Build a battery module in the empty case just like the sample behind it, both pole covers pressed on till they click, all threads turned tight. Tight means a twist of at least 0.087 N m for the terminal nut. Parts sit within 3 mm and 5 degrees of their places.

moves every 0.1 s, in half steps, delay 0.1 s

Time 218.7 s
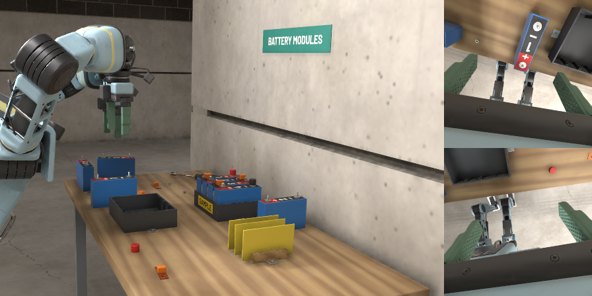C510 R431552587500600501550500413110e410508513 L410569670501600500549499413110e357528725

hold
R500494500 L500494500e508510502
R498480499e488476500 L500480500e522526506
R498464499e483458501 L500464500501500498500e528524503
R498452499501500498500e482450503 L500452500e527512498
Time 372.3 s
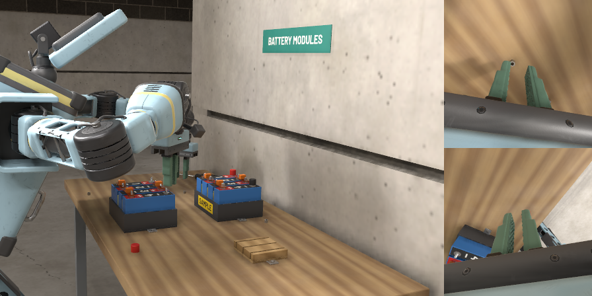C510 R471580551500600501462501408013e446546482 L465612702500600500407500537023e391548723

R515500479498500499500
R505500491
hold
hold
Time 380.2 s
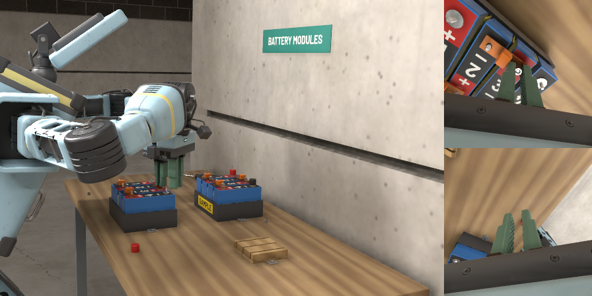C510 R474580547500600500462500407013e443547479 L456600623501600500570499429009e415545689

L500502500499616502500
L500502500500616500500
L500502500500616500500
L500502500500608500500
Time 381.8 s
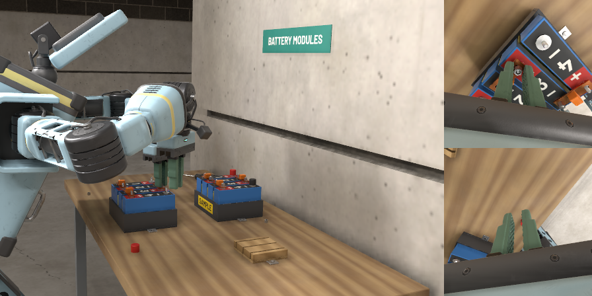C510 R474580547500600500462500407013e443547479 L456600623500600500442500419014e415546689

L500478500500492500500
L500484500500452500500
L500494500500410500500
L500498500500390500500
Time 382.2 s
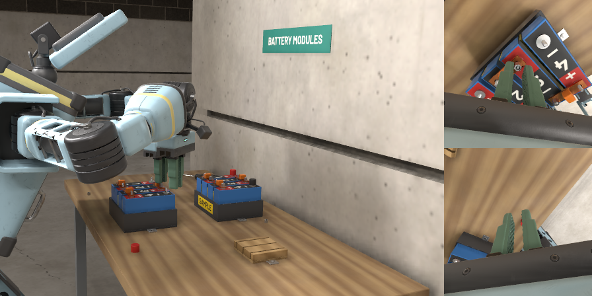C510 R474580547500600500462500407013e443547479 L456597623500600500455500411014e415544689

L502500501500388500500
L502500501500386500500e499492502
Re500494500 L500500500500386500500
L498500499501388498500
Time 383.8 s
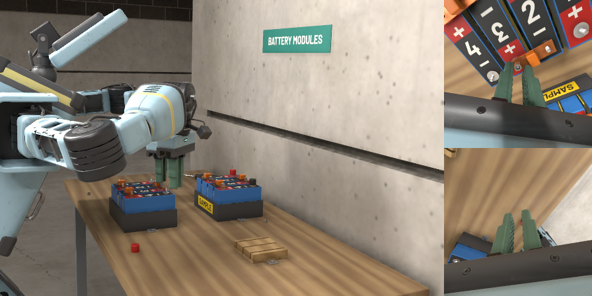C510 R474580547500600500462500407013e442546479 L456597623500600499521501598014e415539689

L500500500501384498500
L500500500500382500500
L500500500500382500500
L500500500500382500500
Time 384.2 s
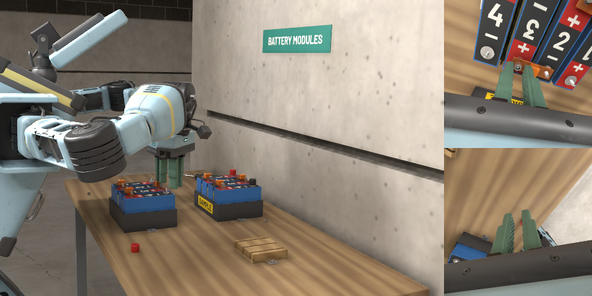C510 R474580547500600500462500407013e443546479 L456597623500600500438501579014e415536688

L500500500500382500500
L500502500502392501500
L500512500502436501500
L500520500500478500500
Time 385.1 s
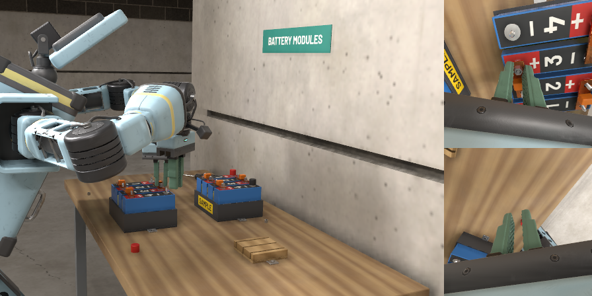C510 R474580547500600500462500407013e443546479 L456600623500600500400500495014e415536688

hold
hold
hold
L500500500500512500500
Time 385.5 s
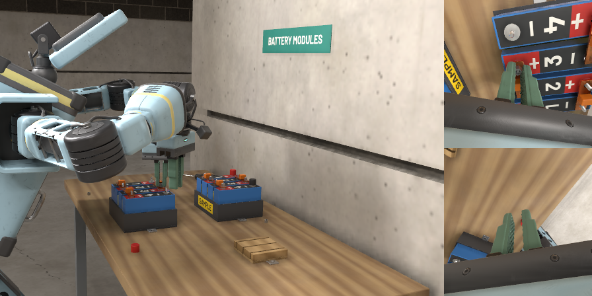C510 R474580547500600500462500407013e443546479 L456600623500600500400500495009e415536688

L500500500500554500500
L500500500500596500500
L500500500500616500500
L500500500500618500500
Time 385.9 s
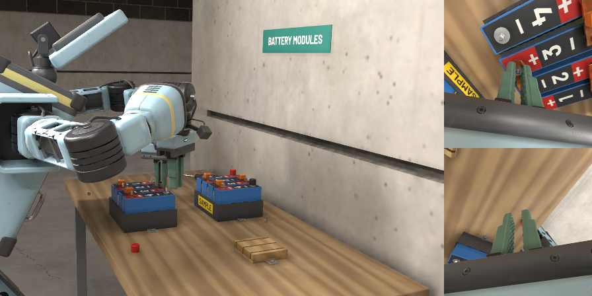C510 R474580547500600500462500407013e443546479 L456600623500600500406500533009e415537688

L500500500499616502500e500502500
L500500500499614502500
L500500500500612500500
L500500500500614500500
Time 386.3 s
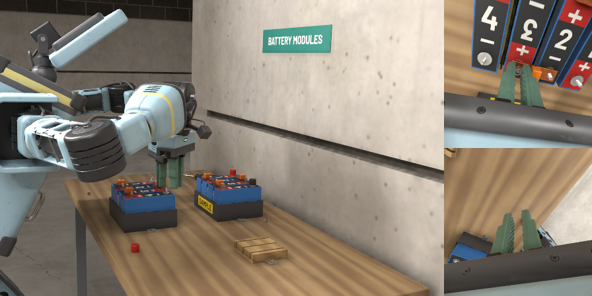C510 R474580547500600500462500407013e442546479 L456600623500600500465500594009e415538688

L500500500499614502500
L500500500499614502500
L500500500499612502500
L500500500500612500500
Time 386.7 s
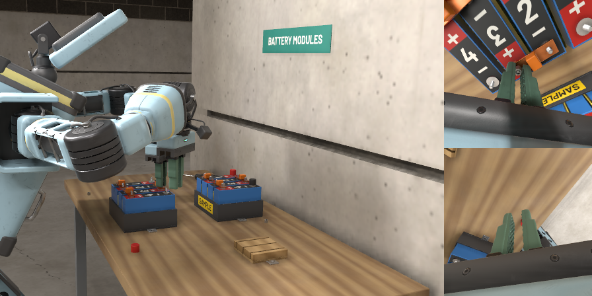C510 R474580547500600500462500407013e442546479 L456600623500600500548500588009e415541689

L500500500500614500500
L500500500499614502500
L500500500499612502500e500500500
L500500500499614502500
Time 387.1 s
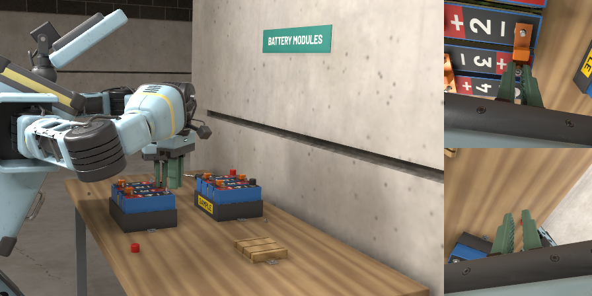C510 R474580547500600500462500407013e442546479 L456600623500600500598500522009e415543689

L500500500500614500500
L500500500500614500500
L500500500499614502500
L500500500499612502500
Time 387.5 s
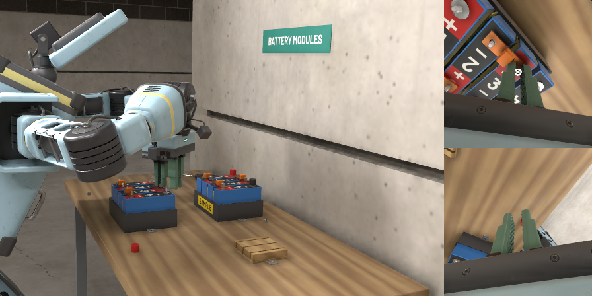C510 R474580547500600500462500407013e442546479 L456600623501600500580499441009e415543689

L500500500500614500500
L500500500500614500500
L500500500500614500500e500496500
L500500500500612500500
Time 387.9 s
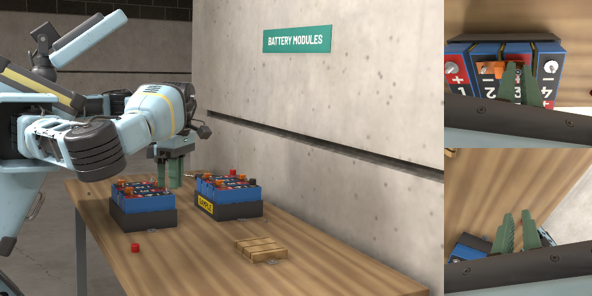C510 R474580547500600500462500407013e442546479 L456600623500600500508500400009e415545689

L500500500500602500500
L500500500500560500500
L500500500500520500500
hold
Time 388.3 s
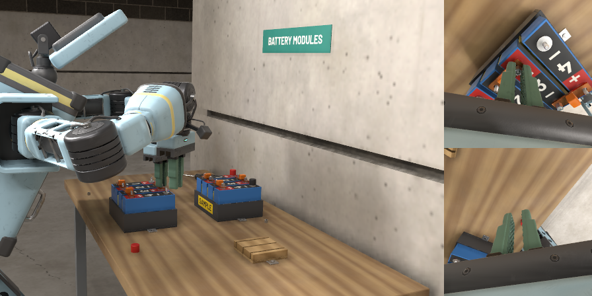C510 R474580547500600500462500407013e443546479 L456600623500600499443500418009e415545689

hold
L500500500500500500510
L500500500500500500505
hold
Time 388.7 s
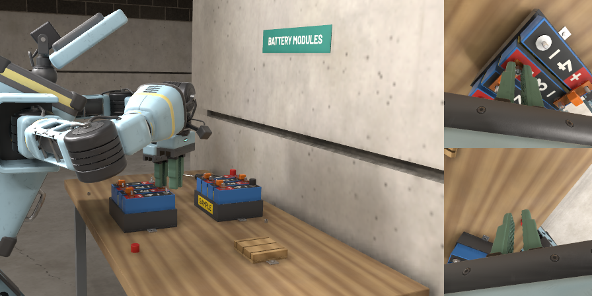C510 R474580547500600500462500407013e443546479 L456600623500600499442500418017e415545689

hold
L500496500
L500484500
L500476500500490500500
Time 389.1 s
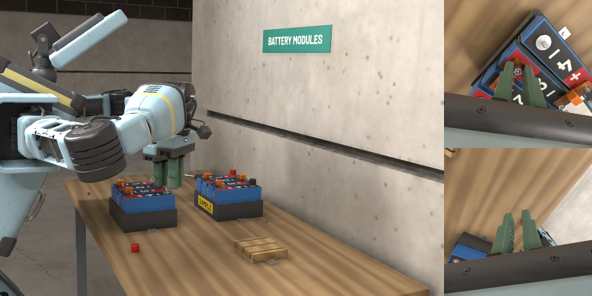C510 R474580547500600500462500407013e443546479 L456600623500600499442500418014e415544689

L500484500500448500500
L500496500500408500500
L500500500502390501500
L500500500500388500500
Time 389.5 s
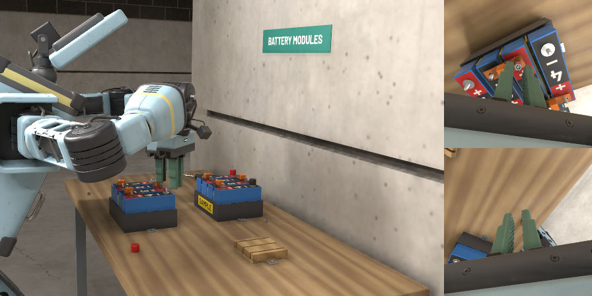C510 R474580547500600500462500407013e443546479 L456597623500600500485500401014e415542689

L500500500500386500500
L500500500500386500500
L500500500500386500500e499486497
L500500500501386498500
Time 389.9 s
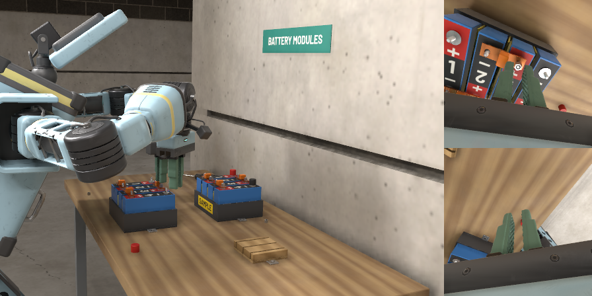C510 R474580547500600500462500407013e443546479 L456597623500600499565500424014e415542689

L500500500501386498500
L500502500500388500500
L500500500500388500500
L500500500500386500500
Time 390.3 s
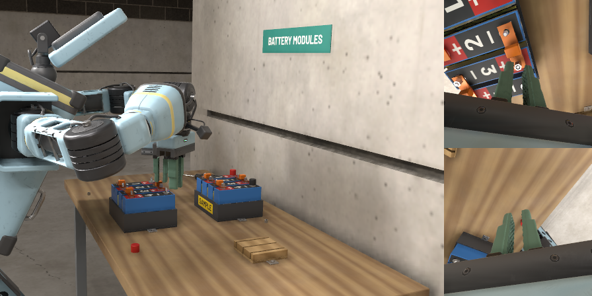C510 R474580547500600500462500407013e442546479 L456597623500600500600500499014e415539689

L500500500500386500500
L500500500500388500500
L500500500500386500500
L500498500500382500500e500482496
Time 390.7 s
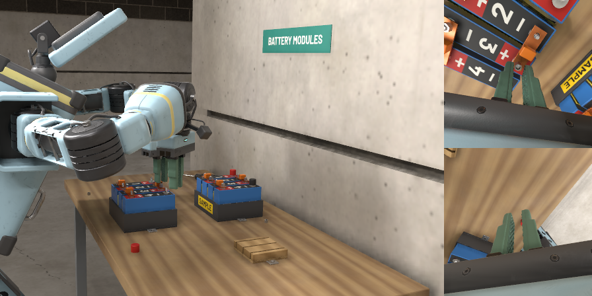C510 R474580547500600500462500407013e442546479 L456597623500600499566500575014e415538689

L500498500501382498500
L500500500503382499500
L500500500500380500500
L500502500500382500500
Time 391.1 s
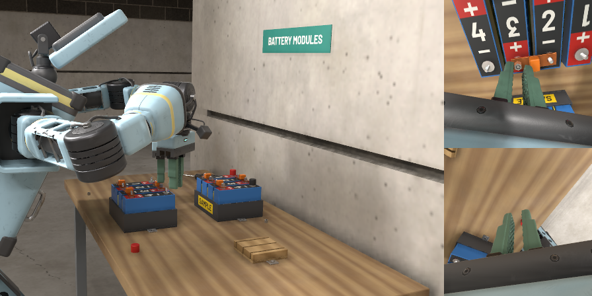C510 R474580547500600500462500407013e443546479 L456597623500600500483500599014e415535688

L500500500500382500500
L500498500500380500500
L500500500500380500500
L500500500502380501500
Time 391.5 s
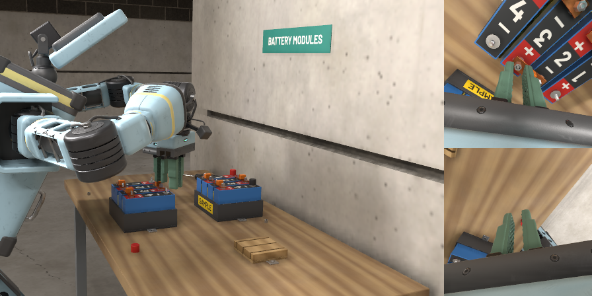C510 R474580547500600500462500407013e442546479 L456597623500600500413501549014e414533688

L500506500502404501500
L500518500500450500500
L500522500
L500512500
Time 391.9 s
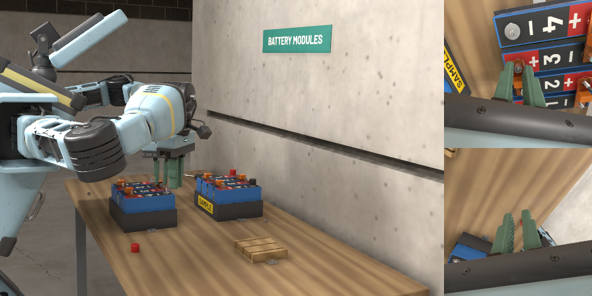C510 R474580547500600500462500407013e442546479 L456599623500600500400500495014e414532687

hold
hold
L500500500500500500486
hold
hold
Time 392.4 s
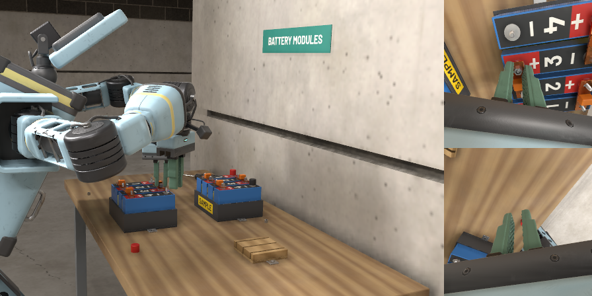C510 R474580547500600500462500407013e442546479 L456600623500600500400500495010e414532687

hold
L500500500500524500500
L500500500500570500500
L500500500500604500500
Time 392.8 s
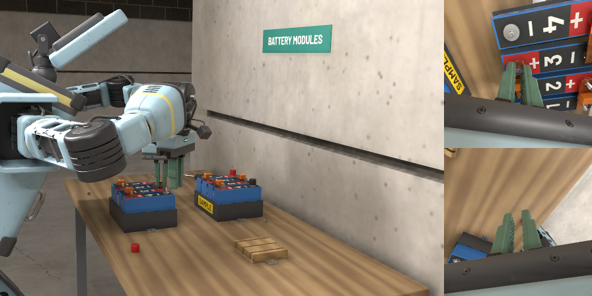C510 R474580547500600500462500407013e442546479 L456600623500600500400500502009e414533687

L500500500500616500500e501510503
L500500500500618500500
L500502500499618502500
L500502500499620502500
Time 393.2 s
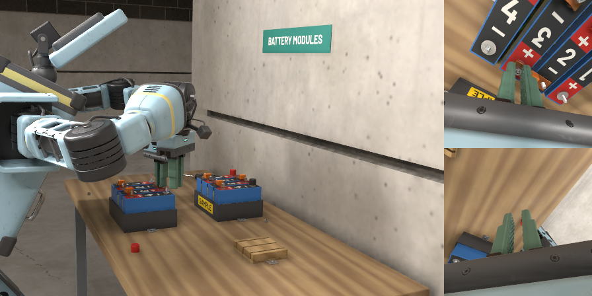C510 R474580547500600500462500407013e442546479 L456600623500600500434500575009e415535688

L500502500497620501500
L500502500498618499500e501508503
L500502500500616500500
L500500500500614500500
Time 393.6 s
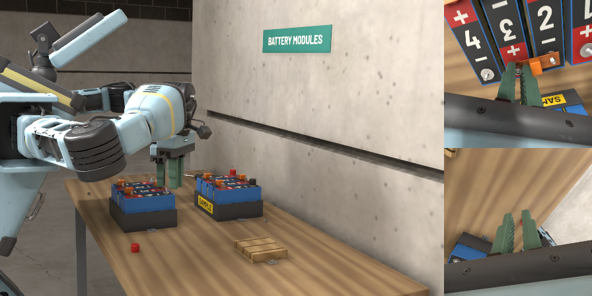C510 R474580547500600500462500407013e442546479 L456600623501600500517500598009e415538688

L500502500499614502500
L500502500499612502500
L500502500500614500500
L500502500500614500500e500502500
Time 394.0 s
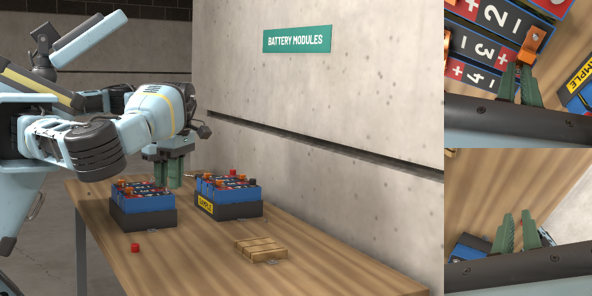C510 R474580547500600500462500407013e443546479 L456600623500600499586500552009e415540689

L500502500499612502500
L500500500499614502500
L500500500500614500500
L500502500500612500500
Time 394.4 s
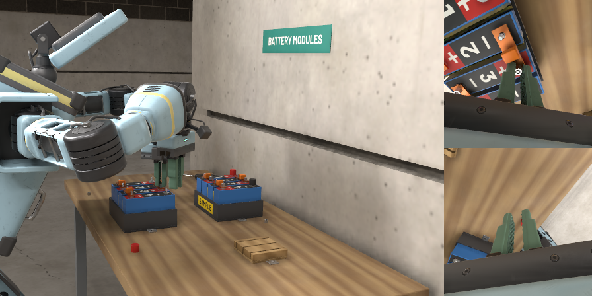C510 R474580547500600500462500407013e442546479 L456600623500600499595500469009e415541689

L500502500500614500500
L500502500500614500500
L500502500500614500500e501500498
L500502500502612501500
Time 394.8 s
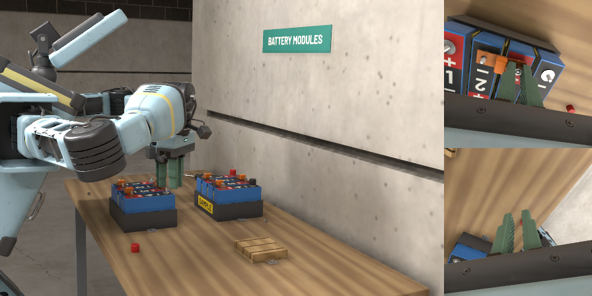C510 R474580547500600500462500407013e442546479 L456600623501600499539499408009e415543689

L500502500502612501500
L500502500499614502500
L500500500499584502500
L500500500500538500500
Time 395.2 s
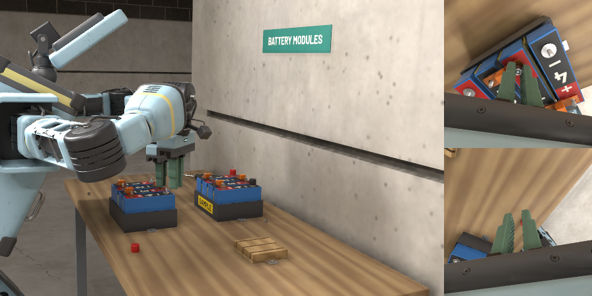C510 R474580547500600500462500407013e443546479 L456600623500600500457500410009e415544689

hold
hold
L500500500500500500510
L500500500500500500505
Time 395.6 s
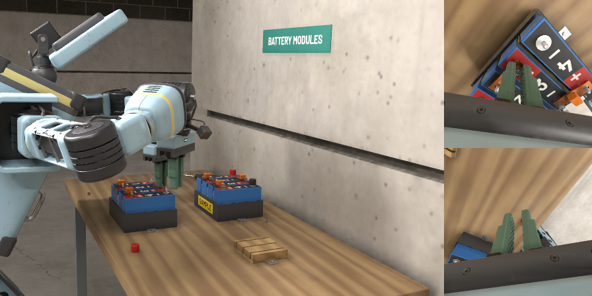C510 R474580547500600500462500407013e442546479 L456600623500600500442500418009e415544689

hold
hold
hold
hold
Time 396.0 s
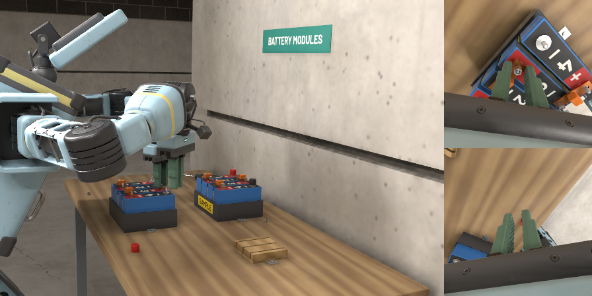C510 R474580547500600500462500407013e442546479 L456600623500600500442500419019e415544689

L500498500
L500486500
L500476500500488500500
L500482500500448500500
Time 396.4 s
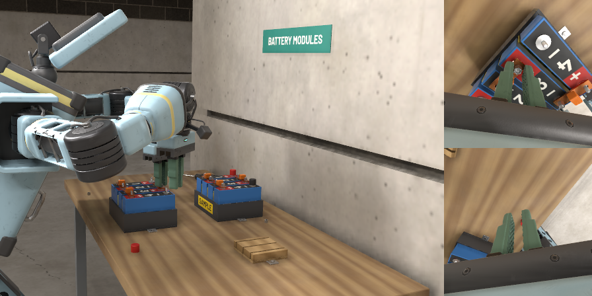C510 R474580547500600500462500407013e442546479 L456599623500600500442500419014e415543689

L500494500500408500500
L500500500500390500500e499490502
L500500500500386500500
L499500502502386501500
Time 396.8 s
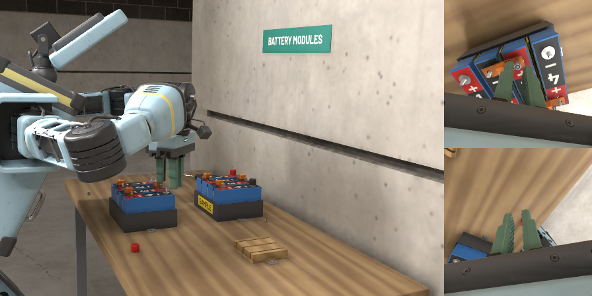C510 R474580547500600500462500407013e443546479 L456597623500600499496499400014e415541689

L500500500500386500500
L500500500501388498500
L500500500501386498500
L500500500500388500500
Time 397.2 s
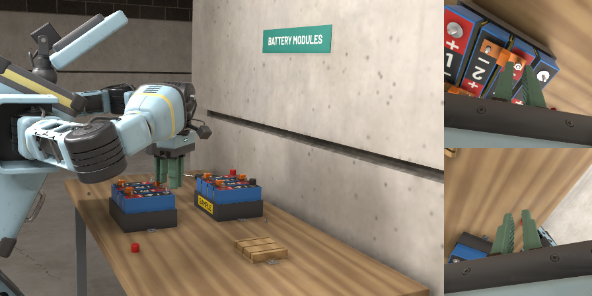C510 R474580547500600500462500407013e443547479 L456597623500600500573500432014e415540689

L500500500500388500500
L500500500500386500500e498486499
L500500500500386500500
L500500500500386500500
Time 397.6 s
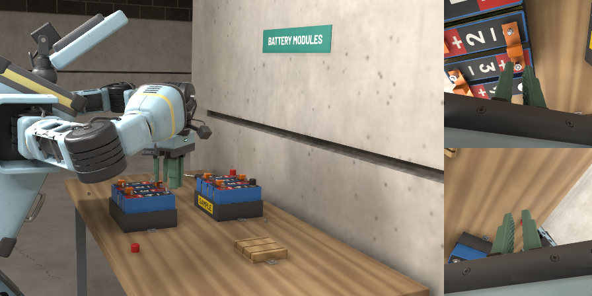C510 R474580547500600500462500407013e443546479 L456597623500600500599500510014e415538689

L500502500500384500500
L500500500501382498500
L500500500500382500500
L500500500500382500500
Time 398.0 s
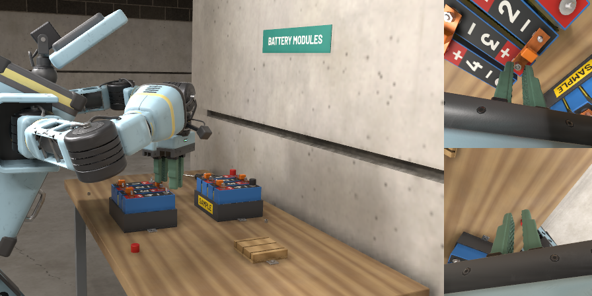C510 R474580547500600500462500407013e443546479 L456597623501600500556500583014e414535688

L500500500502380501500e498482496
L500498500502382501500
L501498498501382498500
L500500500501380498500
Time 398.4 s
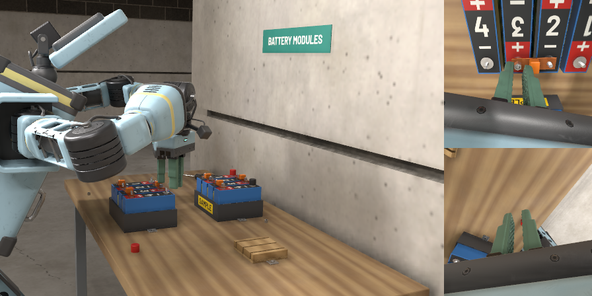C510 R474580547500600500462500407013e442546479 L456597623500600500471500596014e414532688

L500500500500380500500
L500502500500380500500
L500500500500382500500e497474489
L498506499500408500500
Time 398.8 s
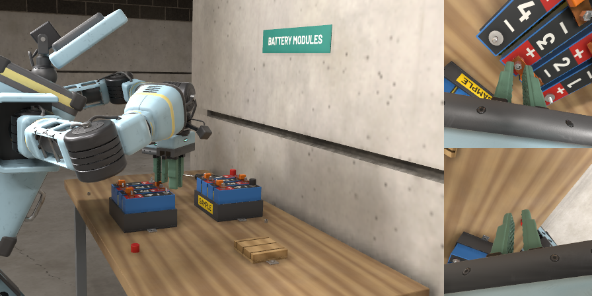C510 R474580547500600500462500407013e442546479 L456597623500600500407500536014e414529687

L498520499500456500500
L500522500500488500500
L502514501
hold
